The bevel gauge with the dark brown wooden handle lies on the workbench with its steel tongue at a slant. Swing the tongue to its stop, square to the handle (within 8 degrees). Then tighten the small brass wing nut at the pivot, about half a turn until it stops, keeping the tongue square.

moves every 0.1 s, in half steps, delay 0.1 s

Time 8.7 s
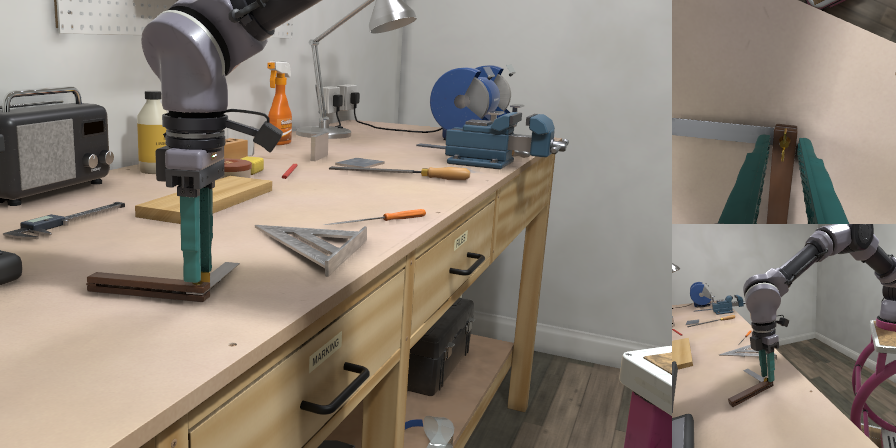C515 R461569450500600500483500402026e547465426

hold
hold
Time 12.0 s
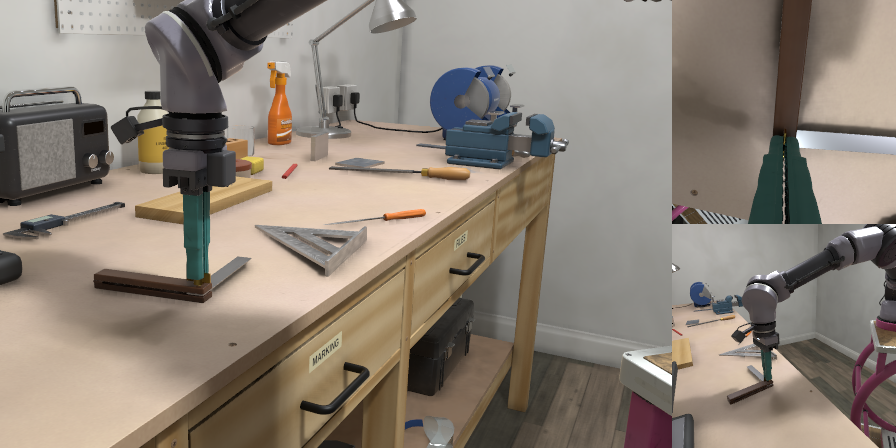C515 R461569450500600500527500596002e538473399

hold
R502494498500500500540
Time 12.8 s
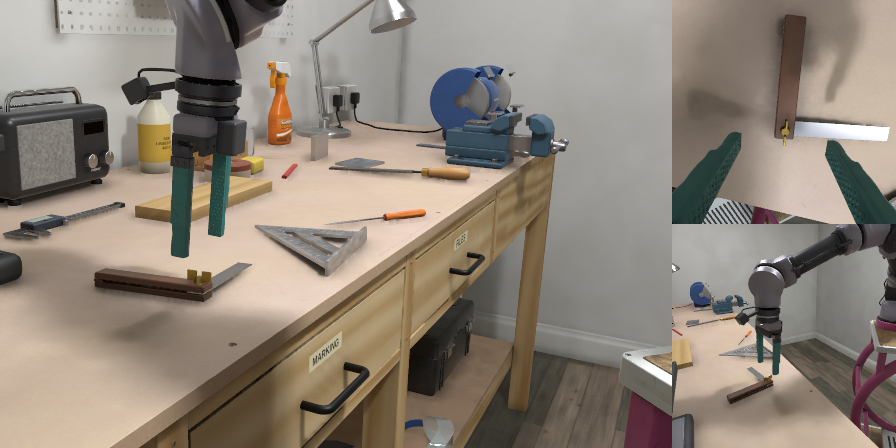C515 R462555449485599504527500596080e547455392

R529436490511500535500
R531446490511500535500
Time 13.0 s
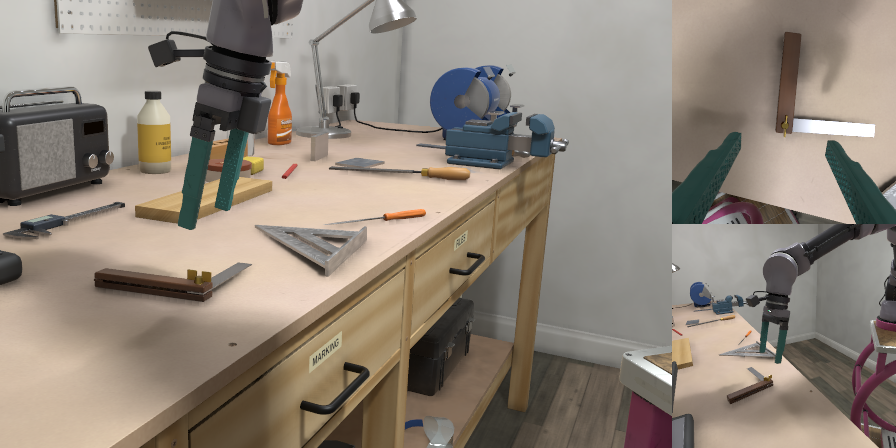C515 R465548448472596508527500596080e556445389

R529458490512500533500
R525470492510500527500
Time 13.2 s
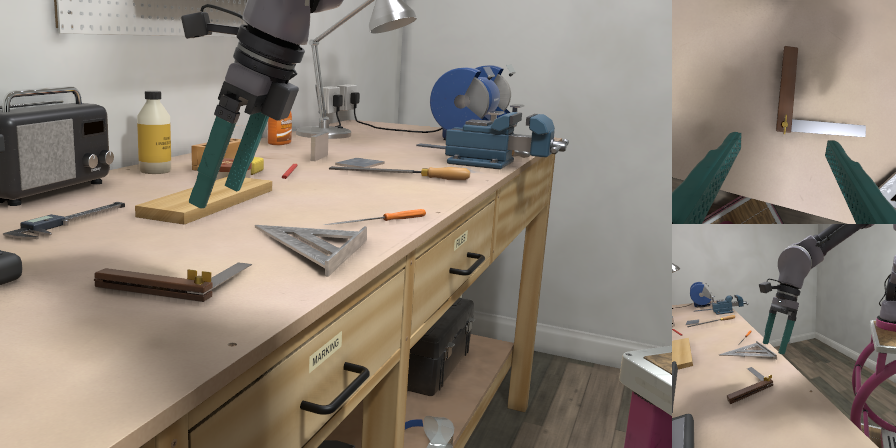C515 R468542448460591512527499596080e564436388

R514484495507500517500
hold
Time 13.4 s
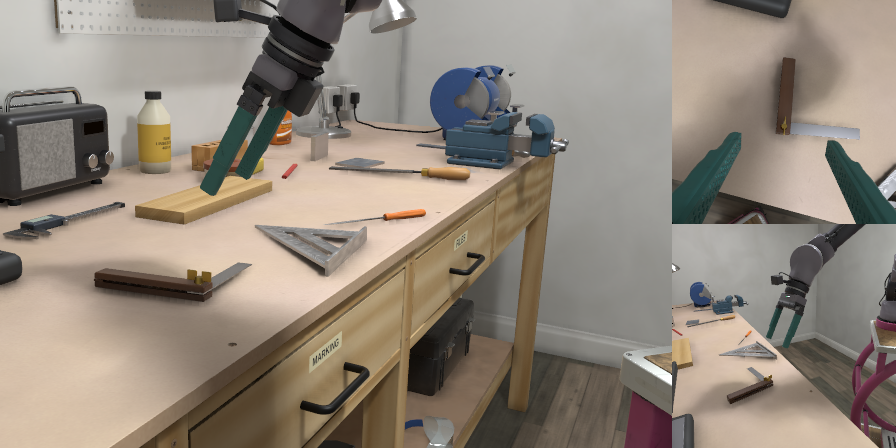C515 R471540447452586515528499596080e569433390

R500500500500500500500
R500498500
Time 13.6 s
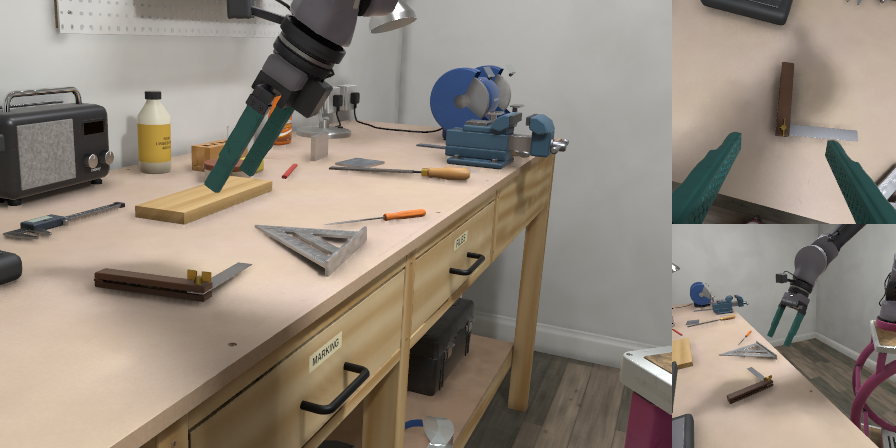C515 R471540447450585515528499596080e569433390

hold
hold
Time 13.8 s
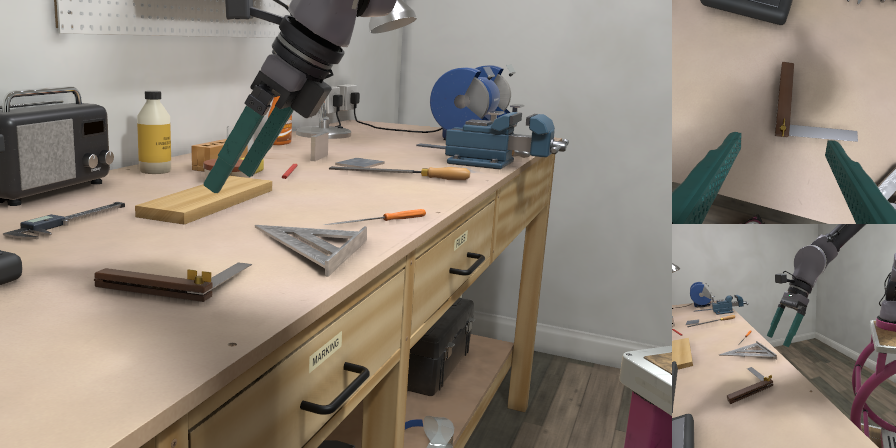C515 R470540447451586515528499596080e569433390

R502498498
hold
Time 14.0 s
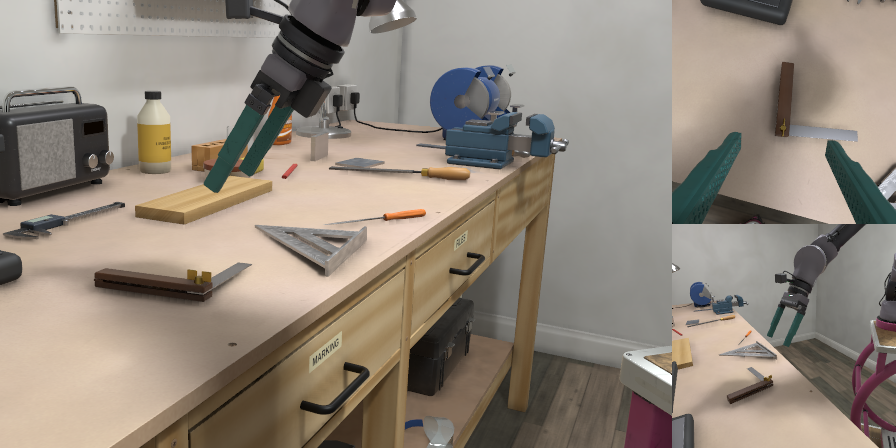C515 R470540447451586515528499596080e569433390

hold
hold
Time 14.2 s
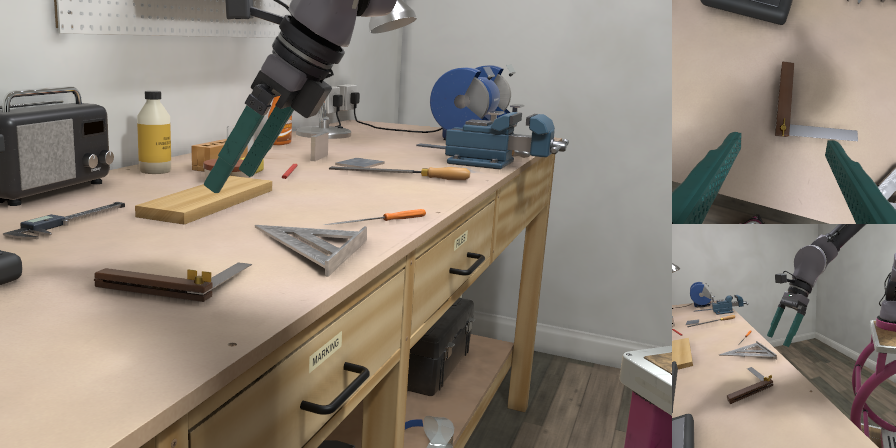C515 R471540447451586515528499596080e569433390

hold
hold
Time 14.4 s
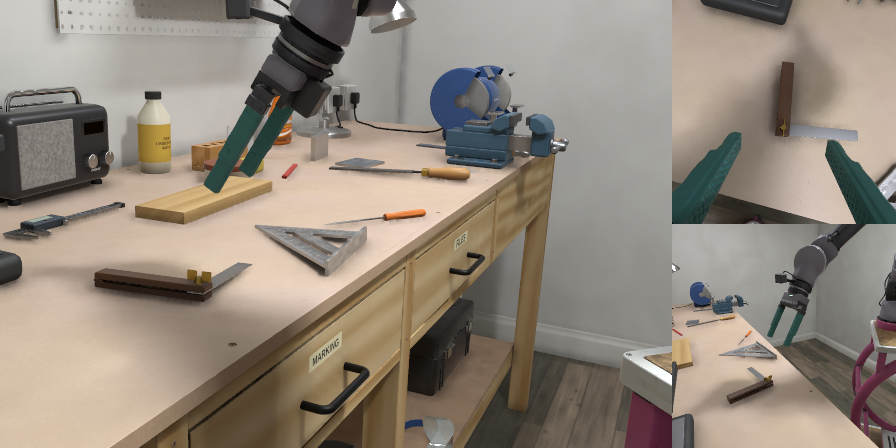C515 R471540447451586515528499596080e569433390

done
